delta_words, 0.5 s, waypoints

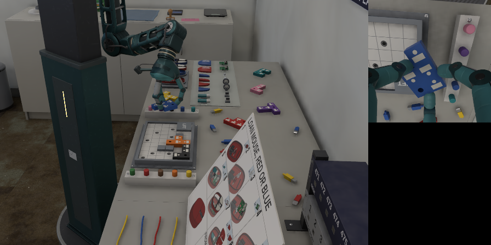R -61 596 1270, 1 100 -1, 48 0 88, 46, tips 0 -35 153, 19 11 151, -32 18 153. Base. Camera 687, 0 47 88, 100 0 0

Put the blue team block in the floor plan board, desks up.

R right 0 tipaway 0 close 14t500512497i495499498m517495495 B582488324
